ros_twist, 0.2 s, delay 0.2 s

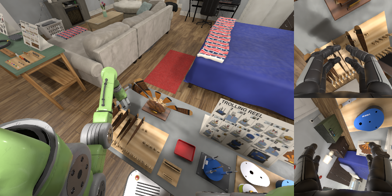R 180 -760 276, 11 -63 -77, 63 64 -44, 126, tips 18 -74 147, 18 74 147, -18 74 147, -18 -74 147. L 501 244 172, -3 -23 -97, -73 -66 18, 11, tips 19 14 147, 18 -13 147, -18 -13 147, -18 13 146. Base. Head 12 52. Camera 106 14 804, 60 13 -79, 21 -98 0

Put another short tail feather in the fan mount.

right_twist: {linear: {x: 0.000, y: 0.000, z: 0.000}, angular: {x: 0.00, y: 0.00, z: 0.00}}
right_gripper: {position: 0.126}
right_thumb: {thumb_x: 0.000, thumb_y: 0.000, thumb_z: 0.000}
right_index: {index_x: 0.000, index_y: 0.000, index_z: 0.000}
right_middle: {middle_x: 0.000, middle_y: 0.000, middle_z: 0.000}
right_ring: {ring_x: 0.000, ring_y: 0.000, ring_z: 0.000}
left_twist: {linear: {x: -0.046, y: 0.181, z: -0.052}, angular: {x: 0.21, y: -0.06, z: 0.64}}
left_gripper: {position: 0.004}
left_thumb: {thumb_x: 0.000, thumb_y: -0.005, thumb_z: -0.001}
left_index: {index_x: 0.000, index_y: 0.005, index_z: -0.001}
left_middle: {middle_x: 0.000, middle_y: 0.005, middle_z: -0.001}
left_ring: {ring_x: 0.000, ring_y: -0.005, ring_z: -0.001}
cmd_vel: {linear: {x: 0.000, y: 0.000}, angular: {z: 0.00}}
head: {pan: 0.00, tilt: 0.00}
